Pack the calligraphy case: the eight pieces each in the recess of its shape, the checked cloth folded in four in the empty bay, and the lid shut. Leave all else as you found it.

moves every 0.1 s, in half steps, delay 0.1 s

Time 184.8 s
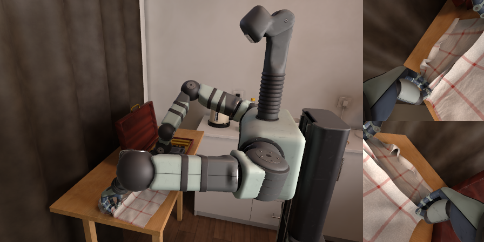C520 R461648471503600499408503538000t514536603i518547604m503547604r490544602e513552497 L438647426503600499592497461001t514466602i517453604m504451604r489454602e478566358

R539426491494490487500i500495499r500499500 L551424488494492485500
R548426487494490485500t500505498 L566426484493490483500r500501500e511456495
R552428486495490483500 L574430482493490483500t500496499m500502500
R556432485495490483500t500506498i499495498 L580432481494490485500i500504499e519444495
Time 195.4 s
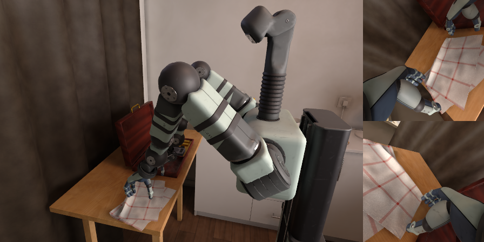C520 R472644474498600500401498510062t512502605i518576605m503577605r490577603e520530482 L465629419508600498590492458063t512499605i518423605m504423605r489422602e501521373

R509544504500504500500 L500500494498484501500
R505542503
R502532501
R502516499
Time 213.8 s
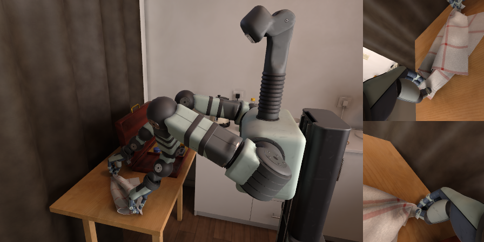C520 R423651484488599503403488523000t513535603i518547605m503546604r490542602e507559479 L460650426500600500599500511000t514464602i517452605m504453605r489455602e490546397

L498500471500530500500
L498498478502524499500t500494498
L500498485502516499500
L502500491500508500500
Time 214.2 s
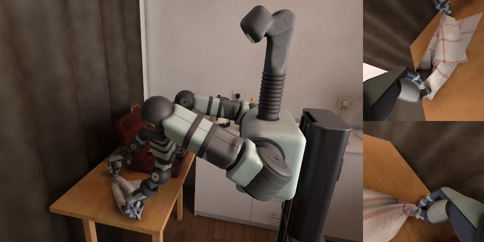C520 R423651484488599503403488523000t513535603i518547605m503546604r490542602e507559479 L460650420500600500600500491000t514464602i518452605m504453604r489456602e487543387

Li500505498r500501500
hold
hold
hold
hold
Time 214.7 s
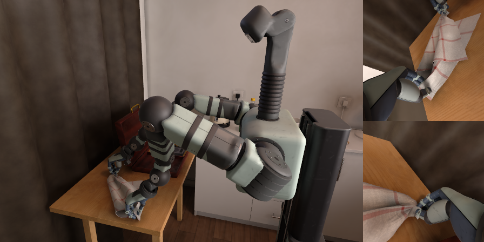C520 R423651484488599503403488523000t513535603i518546605m503546604r490542602e507559479 L460650420500600500599500489000t514464603i518452605m504453604r489457602e487543385

R500486485502496506500
R496472470503490512500
R494466454505486517500
R494470446503484520500
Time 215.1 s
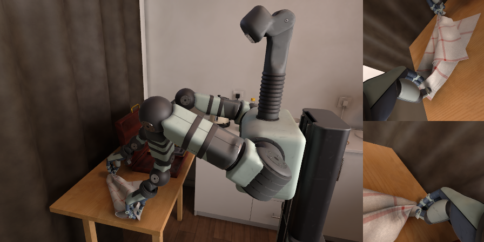C520 R422647480482598504403482518000t513535603i518547605m503546604r490542602e507557478 L460650420501600500599499489000t513464603i518452605m504453604r489457602e487543385

R496480447503486518500
R497488449502488516500
R497500449500490516500
R497506451500490515500
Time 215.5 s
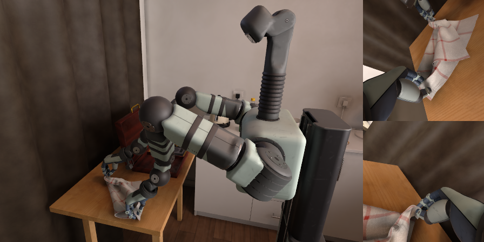C520 R420643469469595503405469508000t513535603i518547605m503546604r490542602e507554474 L460650420500600500599500489000t513464603i518452605m504453604r489457602e487543385

R499512451499490513500e494526491
R499514451501490512500e494530500
R501514456501492512500e492534502
R501510466501494510500e494530508
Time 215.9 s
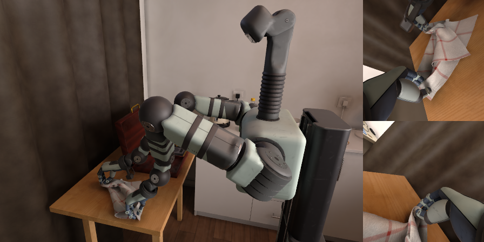C520 R418646458460592501408460501000t513535603i518547605m503546604r490542602e506558471 L460650420501600500599500489000t513464603i518452605m504453604r489457602e487543385

R501504481
hold
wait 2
Rt501504498i500496498r500501500
Rt500497500i500502500m500504501r499507500
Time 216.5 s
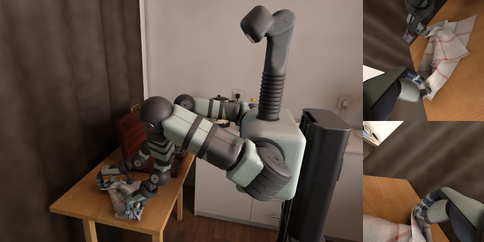C520 R418647454457590500410457499000t513535603i518547605m503546604r490542602e506562472 L460650420500600500599500489000t513464603i518452605m504453604r489457602e487543385

Rt500489501i500509500m500510501r500514501
Rt500487502i500511501m500511501r500512500
Rt500489502
Rr500505499
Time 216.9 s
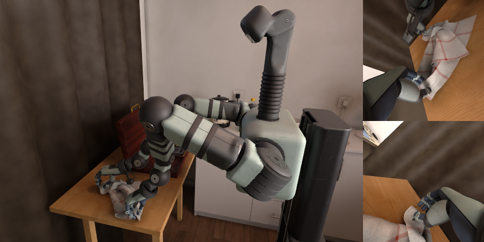C520 R418647454457590500410457499017t513525604i518555605m503555605r489554602e506562472 L460650420501600500599500489000t513464603i518452605m504453604r489457602e487543385

hold
hold
hold
hold
R506476500500494494500t500498500i500502500m500502500r500502500
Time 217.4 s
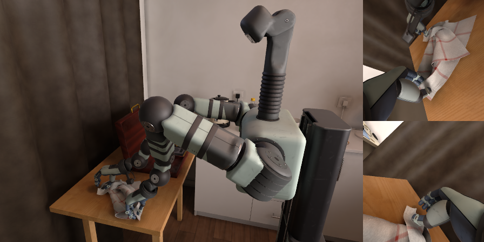C520 R418647454457590500410457499024t513521605i518557605m503558605r489558602e506562472 L460650420501600500599500489000t513464603i518452605m504453604r489457602e487543385

R511452501503488487500t500499500i500501500m500501500r500501500
R530448513505482480500t500496500i500504500m500504500r500504500
R552460523505478474500t500493500i500507500m500507500r500507500
R570478537505476472500t500490500i500510500m500510500r500510500
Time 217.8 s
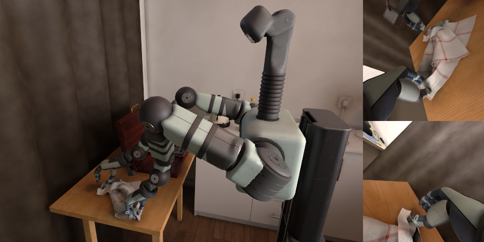C520 R421640455465594498407465491027t513520605i518559605m503559605r489560602e508552474 L460650420501600500599499489000t513464603i518452605m504453604r489457602e487543385

R580496545505476472500t500488500i500511500m500511500r500511500 L502498501
R585504547505476472500t500488500i500511500m500511500r500511500
R580506545505478472500t500491500i500509500m500509500r500509500
R565504534504482478500
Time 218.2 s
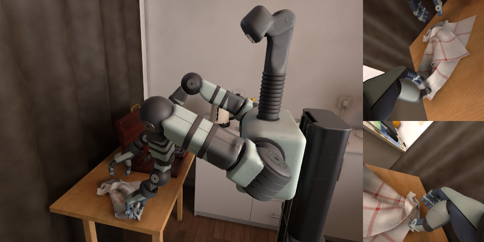C520 R438638464486599498405486473051t513508605i518571605m503571605r489572602e514540482 L460650420501600500599499489000t513464603i518452605m504453604r489457602e487543385

R546502523504488484500
R524500512502494491500
hold
hold
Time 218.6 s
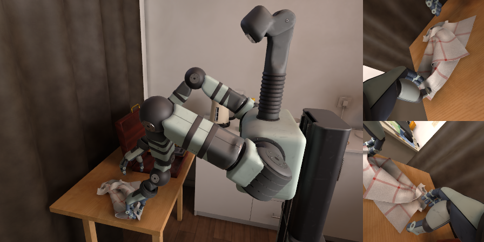C520 R449639470498600499407498464062t512502605i518577605m503577605r489577602e517536486 L460650420500600500599500489000t513464603i518452605m504453604r489457602e487543385

hold
R498510499501508502500m500499500r500499500
R492522500501516502500t500504500i500497500m500498500
R490528501500518500500t500499500i500499500m500499500
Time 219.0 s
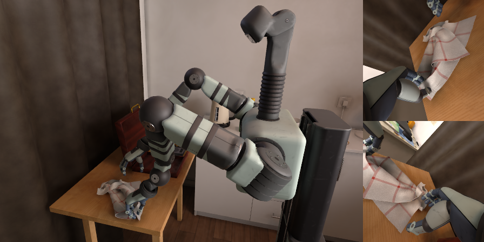C520 R448641470498600499406498467062t512502605i518577605m503576605r489577602e516537486 L460650420500600500599500489000t513464603i518452605m504453604r489457602e487543385

R491532498500516500500t500501500i500499500m500499500
R496538499500510500500t500499500i500501500m500501500
R498542501
R500540500
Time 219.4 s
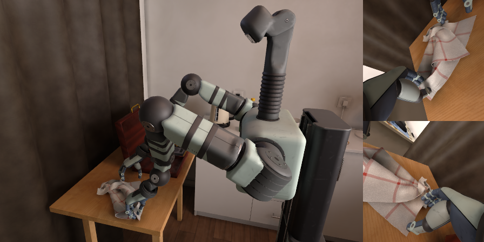C520 R446649470499600500403498476060t513503605i518576605m503576605r489576602e513543484 L460650420501600500599500489000t513464603i518452605m504453604r489457602e487543385

R502534499
R502518499
hold
hold
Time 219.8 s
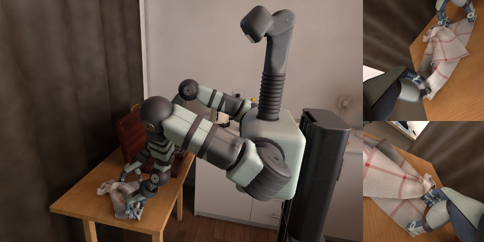C520 R446654470498600500403498476060t512503605i518576605m503576605r489576602e511548484 L460650420500600500599500489000t513464603i518452605m504453604r489457602e487543385

R502500499t500499499
R502502499t500499500
R502504499
R502506499
R504508499
hold
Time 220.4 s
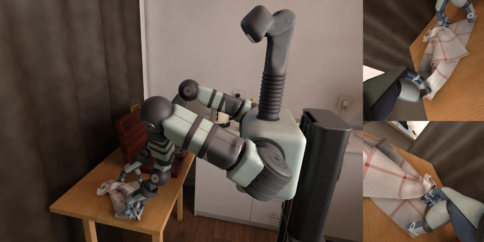C520 R446655470498600500403498476062t512502605i518576605m503576605r489576602e510549484 L460650420500600500599500489000t513464603i518452605m504453604r489457602e487543385

R504508501t501501500
hold
hold
Rt501503500i500498500m500497500r500498500
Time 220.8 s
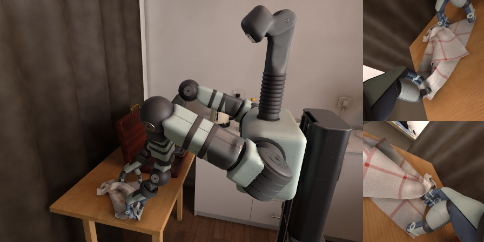C520 R446655470499600500403499476062t512502604i518576605m503576605r489576602e510549484 L460650420500600500599500489000t513464603i518452605m504453604r489457602e487543385

R504506501500502500500m500499500r500495500
Rt501508500i500496500m500497500r500494500
Rt501513500i499493500m500496500r500495500
Rt501514500r500497500
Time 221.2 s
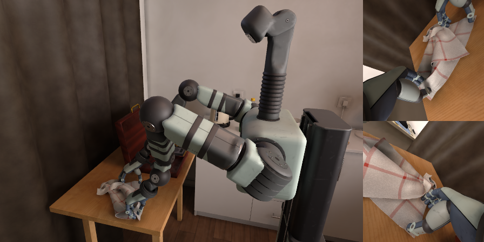C520 R446655470499600500403499477058t512503604i518574605m503575605r489572602e510549484 L460650420500600500599500489000t513464603i518452605m504453604r489457602e487543385

Rt501513500i500493500m500495500r500497500
Rt501512500i500494500m500495500r500495500
Rt501510499i500494500m500494500r500494500
Rt501510498i500493499m500494499r500494500
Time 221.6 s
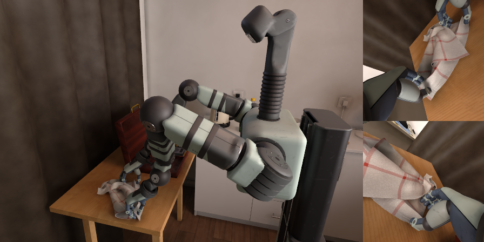C520 R446655470499600500403499477041t513514604i518566605m503569605r489567602e510549484 L460650420500600500599500489000t513464603i518452605m504453604r489457602e487543385

Rt500509498i500493499m500494499r500494500
Rt500507499i500493499m500494500r500494500
Rt500505499r500495500
R506506500t500504500i500495500m500496500r500496500
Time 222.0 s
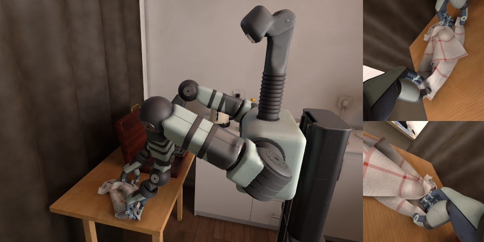C520 R446655470498600500403498477025t513524603i517560605m503562604r489560602e510549484 L460650420501600500599499489000t513464603i518452605m504453604r489457602e487543385

Rt500504500i500495500m500496500r500496500
R506508500t500504500m500496500
Rt500504499i500495499m500496500r500497500
Rt500504499i500495499m500496500r500497500
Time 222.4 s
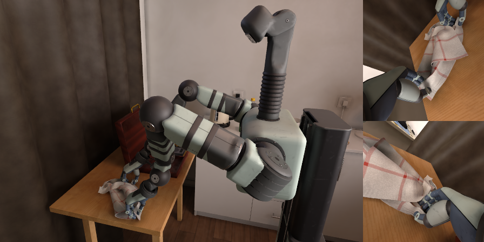C520 R446655470497600500403497477017t513528603i517557605m503558605r489556602e510549484 L460650420500600500599500489000t513464603i518452605m504453604r489457602e487543385

Rt500504499i500495499r500497500
hold
Rt500503500i500496500m500498500r500498500
Rm500498500r500498500
hold
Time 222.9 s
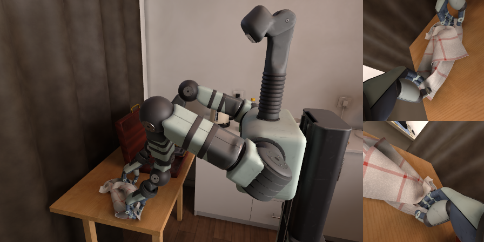C520 R446655470497600500403497477009t513532602i517553604m503554604r489552602e510549484 L460650420500600500599500489000t513464603i518452605m504453604r489457602e487543385

Rt500503499i500496499m500498500r500497500
Rt500504499i500495499m500498500
Rm500498500
hold
Rm500498500r500499500
Rt500503499
Ri500497499r500499500
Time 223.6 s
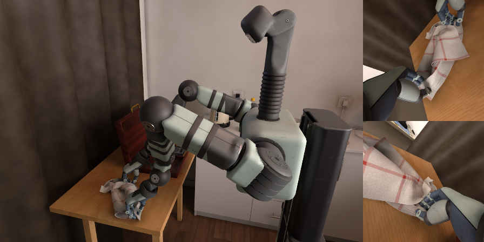C520 R446655470498600500403498477003t514534602i517549604m503550604r489548602e510549484 L460650420500600500599500489000t513464603i518452605m504453604r489457602e487543385

Rm500499500r500499500
Rr500499500
R502500499500500500500i500497500m500499500
R504502501
R506502500499500498500r500499500
Rt500504499m500499500
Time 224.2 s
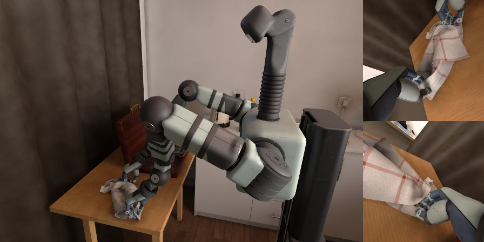C520 R446655470497600499403497477002t514534602i517548604m503549604r489547602e510549484 L460650420501600500599500489000t513464603i518452605m504453604r489457602e487543385

Ri500497499r500499500
R504502501
Rm500498500r500499500
hold
Ri500496499
R504488501501502498500t500504499 L502486499499500498500
R504466501501504496500 L502462499499500496500
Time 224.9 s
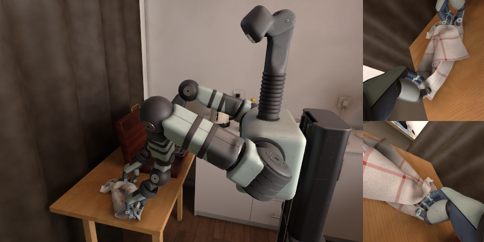C520 R446655470498600499403498477001t514534602i518548604m503548604r489545602e510549484 L460650420501600500599499489000t513464603i518452605m504453604r489457602e487543385

R506440498501508496500t500505499r500499500 L504440499498500494500
R515422496500510492500m500498500 L508426500498500492500
R526414495500512492500i499496499 L514420498497500490500
R538414496499512490500t500505498r500499500 L522420496497500490500
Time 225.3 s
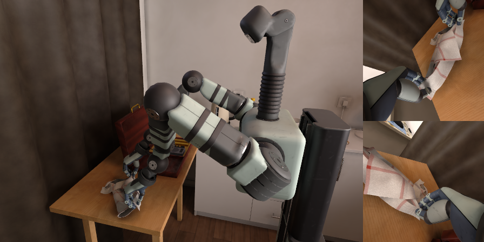C520 R448642470503600500401503483001t514535603i518548605m503548605r489545602e514539482 L461637420506600499599494489000t513464603i518452605m504453604r489457602e491533381

R550420495499512490500t500506498i500495498m500498499 L526424495497500490500
R561424494499514490500i500494498r500499500 L532430495497500490500
R567428494499514490500 L536436496497500490500
R568430492499512490500 L538438496498500492500
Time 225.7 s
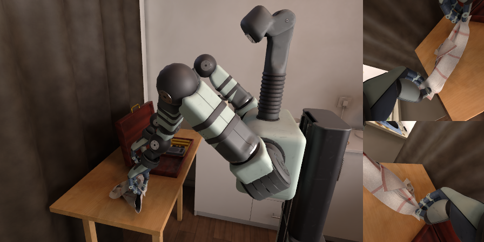C520 R459624469510599498401510493001t514535603i518548605m503548605r489544602e526523480 L467621419513599497599487489000t513464603i518452605m504453604r489457602e500521374

R569430494501512489500m501498499 L538438496498500492500
R569430494501512489500 L538438496497500490500e533474470
R571430493499512490500 L538438494497500490500
R571430493499512490500 L536438494498500492500
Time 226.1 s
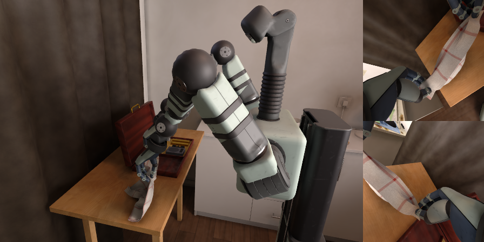C520 R474609467518598498402518503001t514534603i518548605m504547604r489544602e541510477 L475608418519598495598480490000t513464603i518452605m504453604r489457602e508514368

R568430492499512490500 L536438496498502492500
R569432494499514488500e575476525 L538438496497502490500
R571432493499514488500e562494585 L538438494497500490500e519492472
R571430493499512490500e547512612 L536438496498500492500e502502468
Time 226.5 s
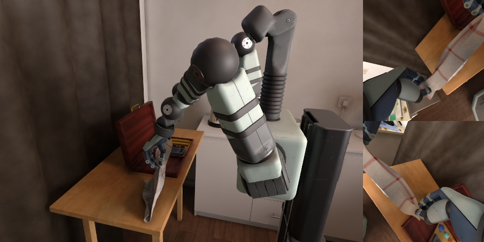C520 R490594465525597495404525512001t514534603i518548605m504547604r489544602e560503478 L483594416526596494596474489000t513464603i518452605m504453604r489457602e517509361

R567430496499512490500e534520596 L535440499496500493500e497506474
R567432496499512490500e525520570 L534440497497500490500e504502482
R561442494501510489500e519516547 L533448493498500492500e511496489
R547454491500508492500e509510527 L527460493498500494500
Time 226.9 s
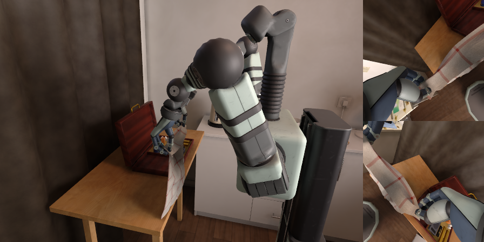C520 R504579465531595492407532520001t513534603i518548605m504547604r489543602e569506498 L491581416532595492594468490000t513464603i518452605m504453604r489457602e518509355

R529472494501506496500e503506512 L515476496
R510488497 L506490498
hold
R500500500
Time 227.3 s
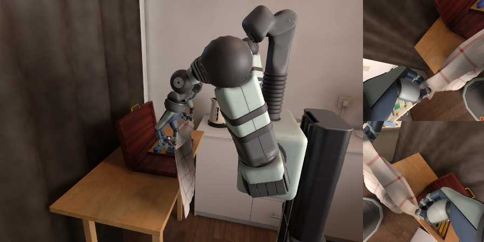C520 R509574464533594491409534524001t513534603i518548605m504547604r489544602e571508502 L494577415533594492594466490000t513464603i518452605m504453604r489457602e521508354

hold
hold
hold
R503500497
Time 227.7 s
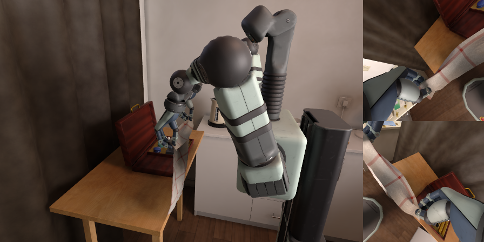C520 R509574464533594492409534524001t513534603i518548605m504547604r489544602e571507502 L494577415533594492594466490000t513464603i518452605m504453604r489457602e521508354

L502500499
hold
hold
hold
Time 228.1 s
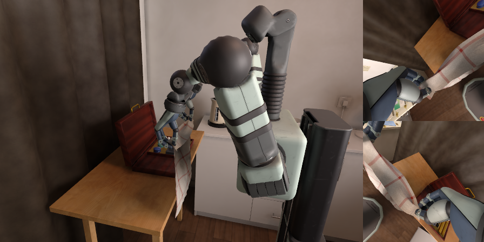C520 R509574464533594492409534524001t513534603i518548605m504547604r489543602e571507502 L494577415533594492594466490000t513464603i518452605m504453604r489457602e521508354

hold
hold
hold
hold
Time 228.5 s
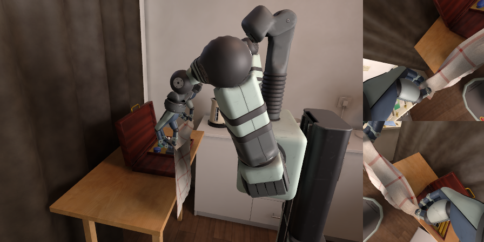C520 R509574464533594492409534524001t513534603i518548605m504547604r489544602e571507502 L494577415533594492594466490000t513464603i518452605m504453604r489457602e521508354

hold
R498524501498500494500e467512515 L500524500498500494500
R494552500496500486500e434528530 L494554500496500486500
R482578503494500479500e414536527 L482580501495500481500
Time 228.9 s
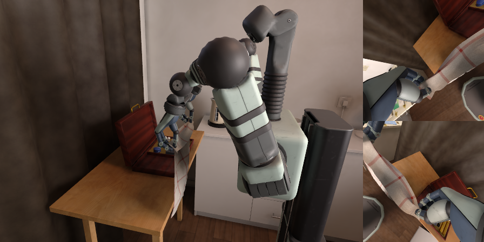C520 R509578463536593491410537524001t513534603i518548605m504547604r489544602e569508503 L494580415536593491592463491000t513464603i518452605m504453604r489457602e519508355

R471590506494500479500e415536517 L472592503495500481500
R459588509499500496500 L462588506499500496500
R449578512505500517500 L455578510505500517500
R442564516508500529500 L449564512508500529500
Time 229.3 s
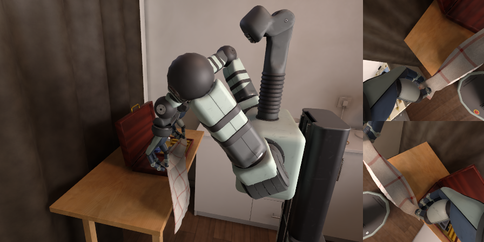C520 R501597465543589489413545523001t513534603i518548605m504547604r489544602e551516507 L486600416543590489590456492000t513464603i518452605m504453604r489457602e507515360

R434558518509500533500 L442558514509500533500
R426558518509500535500 L432556518509500533500
R422560519509500535500 L428558517509500533500
R423560521507500535500 L430558517509500533500
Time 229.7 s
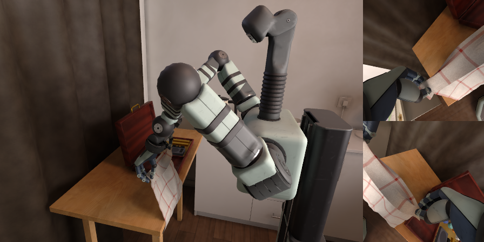C520 R486610469521598495405521524001t513534603i518548605m504547604r489544602e542521506 L472613420520598494597479489000t513464603i518452605m504453604r489457602e500521366

R425558520507500533500 L434556516509500533500
R431554519508500531500 L438552517509500533500e463550533
R436552517508500529500 L440550516508498529500e465552532
R436554515507500527500 L440550514507498527500
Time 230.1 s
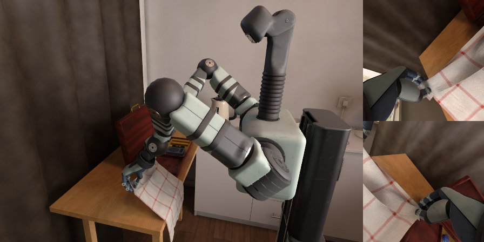C520 R469624474498600501403498525001t514534603i518548605m504547604r489544602e531529505 L456625424497600500599503489000t513464602i518452605m504453604r489457602e493529374

R436554515507500527500 L440548514507500527500
R438554517507500525500 L442548514507500525500
R438552517507500525500 L443548513507500525500
R440550516505500526500 L443544513506500523500
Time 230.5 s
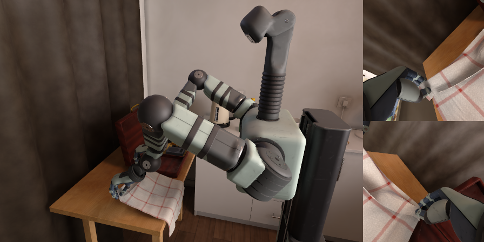C520 R454636478479598506405479524001t514535603i518548605m504548605r489544602e521541503 L442636428478598505597522490000t513464602i518452605m504453604r489457602e487541381

R443546513504500524500 L446540515506500521500
R449538512505500519500 L452534513505500519500
R455532510504500515500 L457530510504500515500
R458530511504500514500 L459528509504500514500
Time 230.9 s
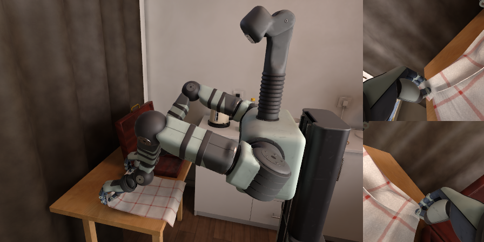C520 R441645481464593509410463523001t514535603i518548605m504548605r489544602e514553500 L430645431464593509593537491000t513464602i518452605m504453604r489457602e483553387

R459528509503500512500 L459526511504500514500
R461524509503500512500 L461522509503500512500
R467520507503500510500 L467518507503500510500
R482510503 L482510503
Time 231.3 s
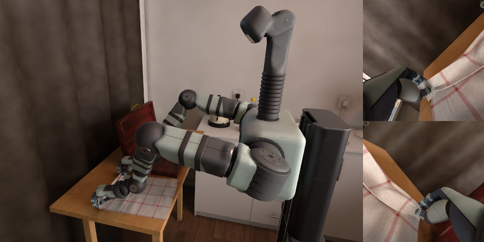C520 R431652483456589512414455522001t514535603i518548605m504548605r489544602e510562496 L420650433456589511589545491000t513464602i518452605m504453604r489457602e482561390

R496502501
R504498501501500502500
hold
R502498499
